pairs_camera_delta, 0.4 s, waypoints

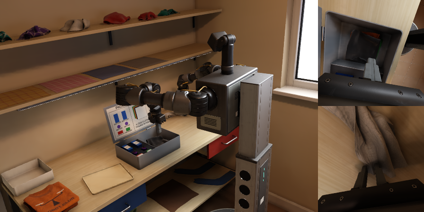R 205 64 2415, 7 93 37, -8 -36 93, 21. L 1 154 1884, 16 89 44, 68 22 -70, 0. Base. Camera 1746, -7 -93 -36

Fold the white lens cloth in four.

R: position x=+1 y=+0 z=+5 rotation rx=+0.0 ry=+0.1 rz=-0.1 grip=-9 | L: position x=+0 y=+0 z=+1 grip=+1
